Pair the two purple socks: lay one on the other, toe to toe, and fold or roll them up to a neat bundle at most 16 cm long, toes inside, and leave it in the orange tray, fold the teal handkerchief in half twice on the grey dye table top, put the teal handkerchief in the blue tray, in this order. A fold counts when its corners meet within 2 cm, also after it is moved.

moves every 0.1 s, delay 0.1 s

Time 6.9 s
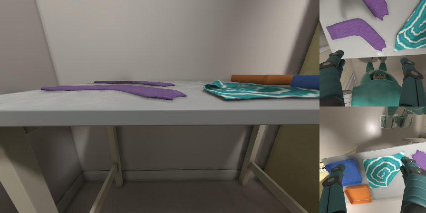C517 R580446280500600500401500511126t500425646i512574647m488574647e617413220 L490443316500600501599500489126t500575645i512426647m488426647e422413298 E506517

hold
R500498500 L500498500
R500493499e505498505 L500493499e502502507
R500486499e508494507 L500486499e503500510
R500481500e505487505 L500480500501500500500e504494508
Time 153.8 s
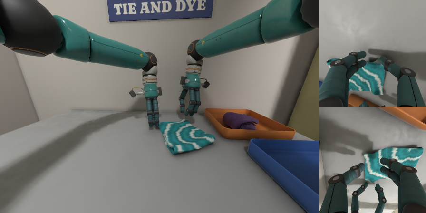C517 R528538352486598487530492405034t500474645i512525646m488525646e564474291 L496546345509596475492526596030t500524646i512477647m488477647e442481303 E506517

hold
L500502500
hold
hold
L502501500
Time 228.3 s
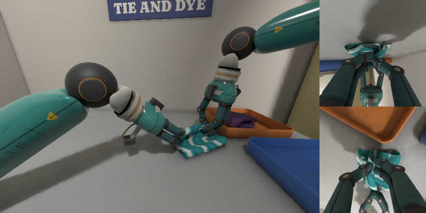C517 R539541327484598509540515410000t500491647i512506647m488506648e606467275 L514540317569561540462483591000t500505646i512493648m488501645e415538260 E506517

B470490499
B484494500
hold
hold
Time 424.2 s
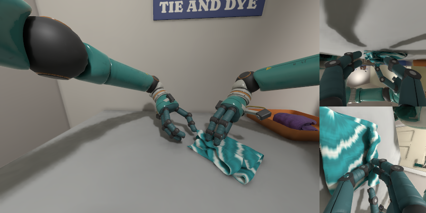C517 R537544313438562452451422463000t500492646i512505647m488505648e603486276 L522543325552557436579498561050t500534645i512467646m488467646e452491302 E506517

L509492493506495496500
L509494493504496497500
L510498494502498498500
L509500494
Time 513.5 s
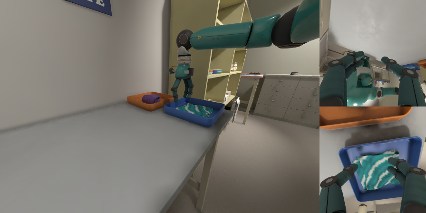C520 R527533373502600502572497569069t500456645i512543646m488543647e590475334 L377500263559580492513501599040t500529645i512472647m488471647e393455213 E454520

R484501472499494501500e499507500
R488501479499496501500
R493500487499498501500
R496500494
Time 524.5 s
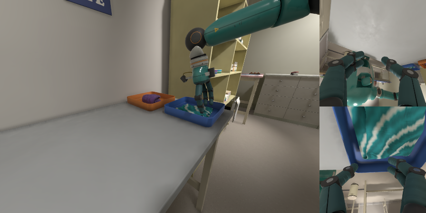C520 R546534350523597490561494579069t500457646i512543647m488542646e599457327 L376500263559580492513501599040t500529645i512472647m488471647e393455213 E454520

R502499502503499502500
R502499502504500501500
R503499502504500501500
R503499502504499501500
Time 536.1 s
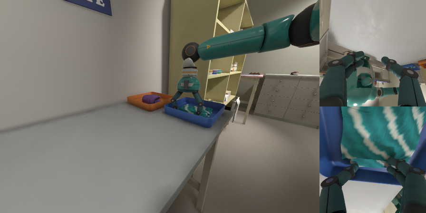C520 R529545355497599486589497454066t500458645i512542646m488541646e597475330 L377500263559580492513501599040t500529645i512472647m488471647e393455213 E454520

hold
hold
R500502500500500499500
R500503500499500497500
hold
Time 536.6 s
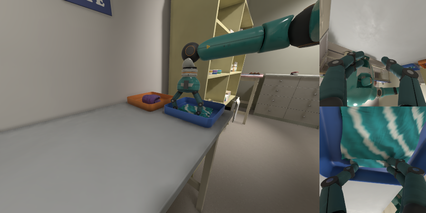C520 R529545355498599486589495454066t500458645i512541647m488541646e597475330 L377500263559580492513501599040t500529645i512472647m488471647e393455213 E454520

hold
hold
R500502500500500499500
R500503500499500498500
Ri500500499
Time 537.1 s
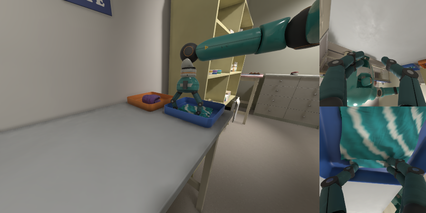C520 R529545355500599486589493454066t500458645i512541647m488541646e595476331 L377500263559580492513501599040t500529645i512472647m488471647e393455213 E454520

R500503500
hold
Rt500499501
Rt500498501
Ri500500501
R501503500500500500500
hold
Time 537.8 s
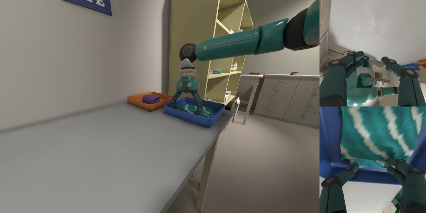C520 R529545355500599485589493454066t500459645i512541646m488541646e595476331 L377500263559580492513501599040t500529645i512472647m488471647e393455213 E454520

hold
R501503499499502499500t500496500i500502500m500501500
R501503499499504500500t500494500i500504500m500503500
R502503499500505500500t500494500
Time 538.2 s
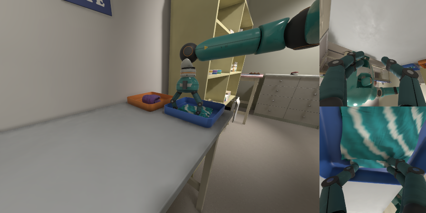C520 R529545355499599486588494453067t500457646i512541647m488542646e596476330 L377500263559580492513501599040t500529645i512472647m488471647e393455213 E454520

R502503499500505500500t500493500i500505500m500503500
R501503500500505500500i500505500
R501503500499504499500i500505500
R501503499499502499500i500505500m500501500
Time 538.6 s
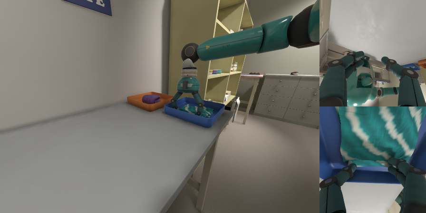C520 R529545355498599486585494447074t500453645i512544646m488544646e596475330 L377500263559580492513501599040t500529645i512472647m488471647e393455213 E454520

R501503500
Ri500503500
hold
hold
R501503500500501500500t500498501
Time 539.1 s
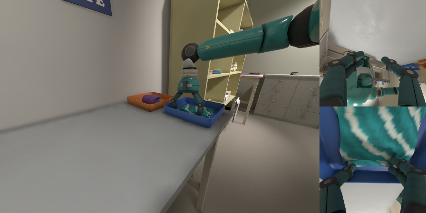C520 R529545355498599486584494446077t500452645i512546646m488545646e596475330 L377500263559580492513501599040t500529645i512472647m488471647e393455213 E454520

Rt500499501i500502500
hold
Rt500499500
Ri500501500
Rt500499500
Rt500498500i500503500m500502500
R502503499500502500500
R502503498500505500500t500496499i500505500m500503500
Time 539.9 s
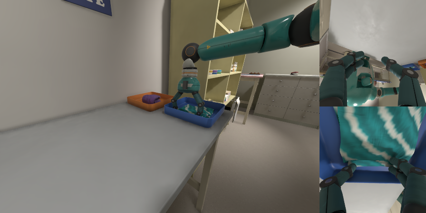C520 R529545355497599486583495445077t500452646i512547646m488546646e597475330 L377500263559580492513501599040t500529645i512472647m488471647e393455213 E454520

R502503498499506500500
R502503498499506500500t500494500i500507501m500503500
R502502498500506500500i500506501m500503500
R502503498500505500500i500506500m500502500
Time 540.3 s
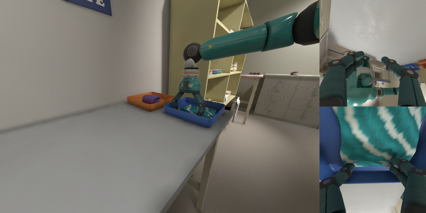C520 R530545354496599487579495438084t500448645i512549647m488549647e598474329 L377500263559580492513501599040t500529645i512472647m488471647e393455213 E454520

R501503499
R501503499500502501500
hold
Rt500498500i500505500
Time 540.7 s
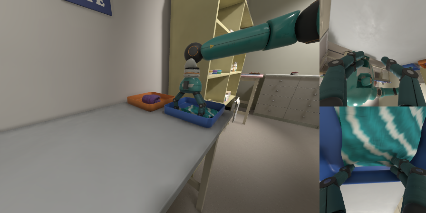C520 R530545354495599487576495435085t500448646i512550646m488550647e599473329 L377500263559580492513501599040t500529645i512472647m488471647e393455213 E454520

R500503500500500500500
R500502500
R500501500t500499499
R500499499
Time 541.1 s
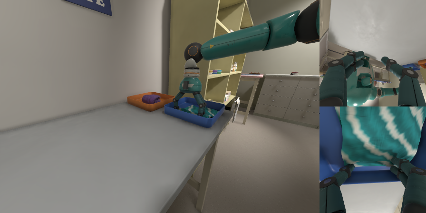C520 R530545354495599487576495435085t500448646i512550646m488550647e599473329 L377500263559580492513501599040t500529645i512472647m488471647e393455213 E454520

R500497499
R499495499t500501500
R498493499i500498500
R499489499i500496500
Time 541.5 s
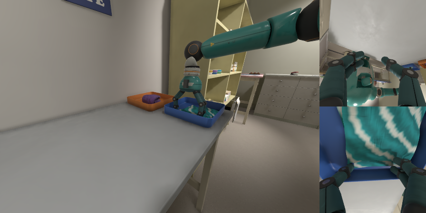C520 R530544353495599487576495435088t500448645i512554647m488550647e599472328 L377500263559580492513501599040t500529645i512472647m488471647e393455213 E454520

R499485499
R498483500
R496483502501500499500
R491487507503500498500
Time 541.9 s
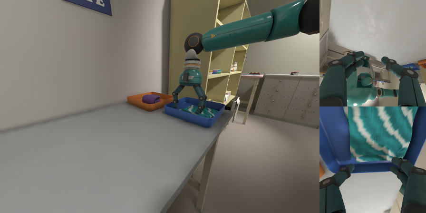C520 R529537353495599487576496435085t500448645i512551646m488550647e599468328 L377500263559580492513501599040t500529645i512472647m488471647e393455213 E454520

R487492511505500498500
R484497514506501498500
R482500515507501497500
R485501512506500498500
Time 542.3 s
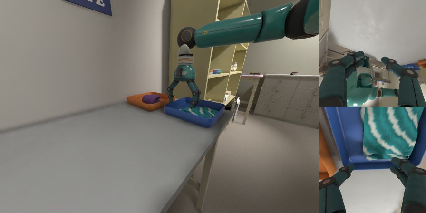C520 R523534359498600495575498434085t500448645i512551646m488550647e594470332 L377500263559581492513501599040t500529645i512472647m488471647e393455213 E454520

R490500507504500499500
R496500503
hold
hold
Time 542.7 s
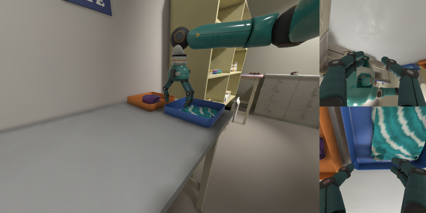C520 R520534362500600500575500434085t500448645i512551646m488550647e589474334 L377500263559581492513501599040t500529645i512472647m488471647e393455213 E454520

R500500500500496500500
R500500500500491500500
R499500500500484500500
R499500501500479500500
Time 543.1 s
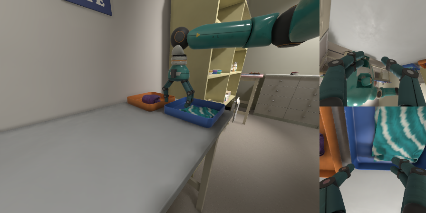C520 R520534362500600500581500442085t500448645i512551646m488550647e589474334 L377500263559580492513501599040t500529645i512472647m488471647e393455213 E454520

R499499501500475500500
R499499500500473500500
R499500500500474499500
R499500501500474499500
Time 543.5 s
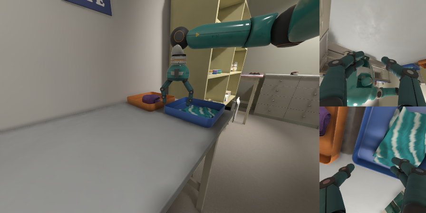C520 R519534362500600500597500476085t500448645i512551646m488550647e589474334 L377500263559580492513501599040t500529645i512472647m488471647e393455213 E454520

R499499501500473500500
R499499500500473500500
R499499500501473500500
R499500501500473500500
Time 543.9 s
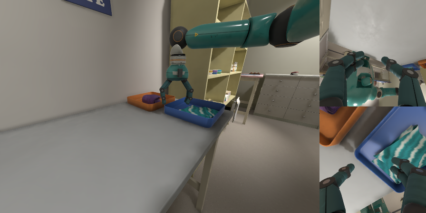C520 R519534362501600500599499516085t500448645i512551646m488550647e588474335 L377500263559580492513501599040t500529645i512472647m488471647e393455213 E454520

R499500501500473500500
R499500500500474500500
R499499500500474500500
R499499501500473500500
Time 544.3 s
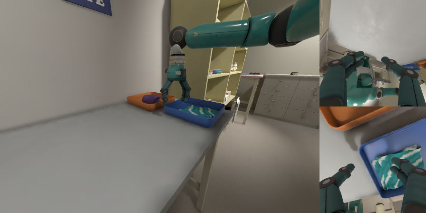C520 R518534362500600500584500554085t500448645i512551646m488550647e588474335 L377500263559580492513501599040t500529645i512472647m488471647e393455213 E454520

R499500501500474500500
R499500500500477500500
R499500500500482500500
R499499500500488500500
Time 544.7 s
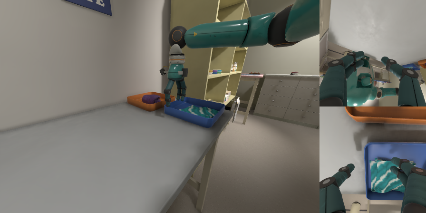C520 R518533362500600500559500581085t500448645i512551646m488550647e587474335 L377500263559580492513501599040t500529645i512472647m488471647e393455213 E454520

hold
R500500500500499500500
hold
hold
R500500498500501501500
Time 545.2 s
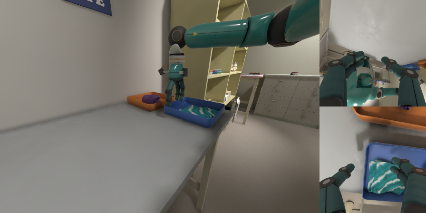C520 R518533362500600500553500585085t500448645i512551646m488550647e587474335 L377500263559580492513501599040t500529645i512472647m488471647e393455213 E454520

R499500494499502501500
R498499488497504502500
R497499483496506503500
R497499481496507503500
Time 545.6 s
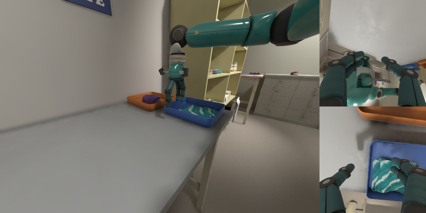C520 R517533359498600497557504582085t500448645i512551646m488550647e588473335 L377500263559580492513501599040t500529645i512472647m488471647e393455213 E454520

R497499481496507503500
R497500483496506503500
R497502485496505503500
R497506489497504502500
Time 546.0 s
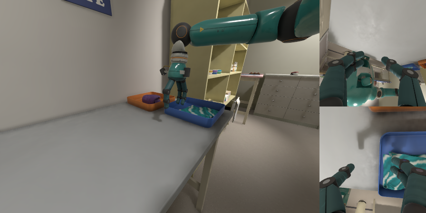C520 R516533351493599492564511576085t500448645i512551646m488550647e591471333 L377500263559580492513501599040t500529645i512472647m488471647e393455213 E454520

R498509494e502508499
R499511497e502509499
R499512498e499509500
R499512500500500501500
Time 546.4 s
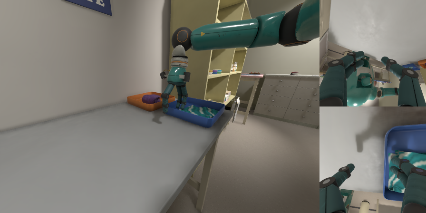C520 R515537348491599490566513574085t500448645i512551646m488550647e592474333 L377500263559580492513501599040t500529645i512472647m488471647e393455213 E454520

R499511500
R499508499
R499505499
R500503500
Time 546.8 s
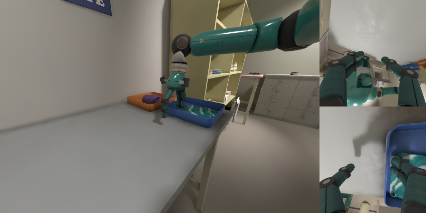C520 R514541348491599490566514574085t500448645i512551646m488550647e591477333 L377500263559580492513501599040t500529645i512472647m488471647e393455213 E454520

R500501500
hold
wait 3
R500501500
R500503500
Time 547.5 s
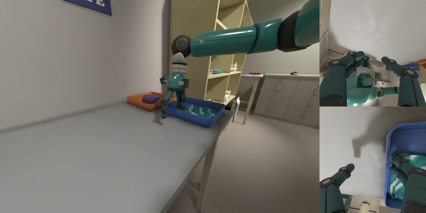C520 R514542348490599490566514574085t500448645i512551646m488550647e591477333 L377500263559580492513501599040t500529645i512472647m488471647e393455213 E454520

R500504500
R500503500
R500503500
R500503500499501499500
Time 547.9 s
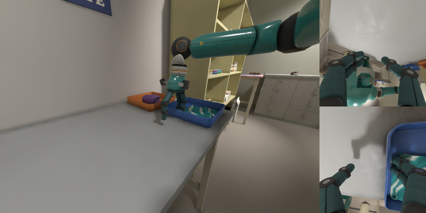C520 R514543348490599490566514574085t500448645i512551646m488550647e591478333 L377500263559580492513501599040t500529645i512472647m488471647e393455213 E454520

R500503500
R500503500500500500500
R500503501
R500504500
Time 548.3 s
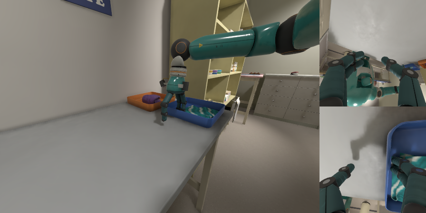C520 R514544348491599490566514574085t500448645i512551646m488550646e591479333 L377500263559580492513501599040t500529645i512472647m488471647e393455213 E454520

R500500500
hold
Rm500501500
hold
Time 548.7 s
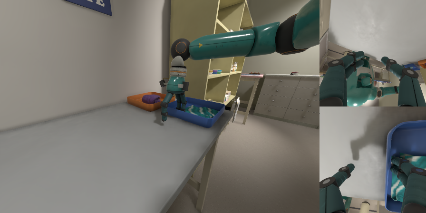C520 R514544348491599490566513574085t500448645i512550646m488550646e591479333 L377500263559580492513501599040t500529645i512472647m488471647e393456213 E454520

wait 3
R500501500
R500502500i500499500
R500503502
R500502506i500499501m500501501
R500502508
R500502509
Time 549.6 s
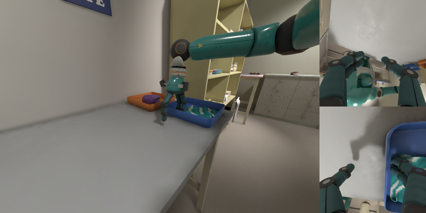C520 R514544349491599490566513574084t500448645i512549647m488549647e590479333 L377500263559580492513501599040t500529645i512472647m488471647e393455213 E454520

R500503509i500501500
R500503509m500502500
R500503509i500502500
R501502509m500503500
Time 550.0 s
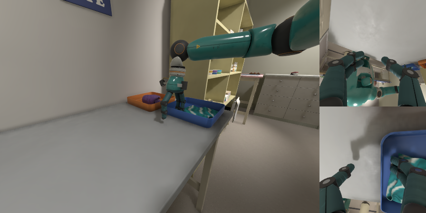C520 R514544353491599490567513574084t500448645i512549647m488549647e590480334 L377500263559580492513501599040t500529645i512472647m488471647e393456213 E454520

R501502506i500502500
R500502503
Rm500503500
Ri500502500
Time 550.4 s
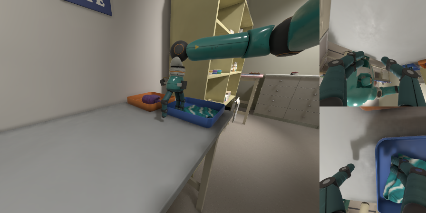C520 R514544355491599490566513574085t500448645i512550647m488550647e589480334 L377500263559580492513501599040t500529645i512472647m488471647e393455213 E454520

R500500500500500500500
hold
R500500500
R499496499499500501500i500499500m500500499
R499491499t500502501i500500499m500501500
R499485499t500510501i500492500m500492500
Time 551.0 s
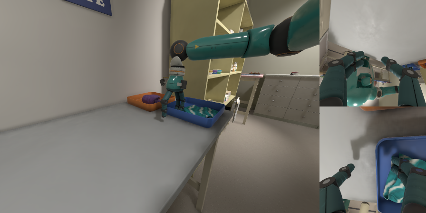C520 R514543355491599490567513573086t500448645i512551647m488552647e589480334 L377500263559580492513501599040t500529645i512472647m488471647e393455213 E454520

R499480500t500512500i500488500m500488500
R501480501500500499500i500488500m500488500
R502484502500501499500i500488500m500488500
R503490504501502499500t500503500i500488500m500488500
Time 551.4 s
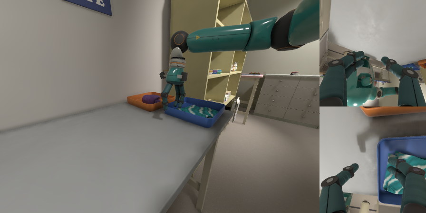C520 R514536355491599490567513573065t500459645i512541647m488542647e589476334 L377500263559580492513501599040t500529645i512472647m488471647e393455213 E454520

R504495505502502498500t500510500i500488500m500488500
R504498506502502498500t500511500i500488500m500488500
R504500506502503498500t500512500i500488500m500488500
R504500506502503498500t500512500i500495500m500495500
